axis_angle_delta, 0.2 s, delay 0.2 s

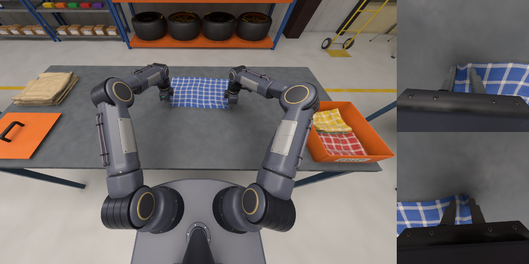R 618 -192 833, 1 0 -100, -100 5 -1, 27. L 643 188 833, 1 0 -100, 100 -4 1, 27. Base. Head 0 58. Camera 42 0 1451, 53 0 -85, 0 -100 0

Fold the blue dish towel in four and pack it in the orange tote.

right position: -0.1 0.0 -0.3; rotation: 0.08 1.00 -0.06 0.4; gripper: 3.2
left position: -0.1 0.0 -0.2; rotation: 0.01 1.00 0.00 0.6; gripper: 3.2
base: 0.0 0.0 0.0
head: 0.0 -0.1
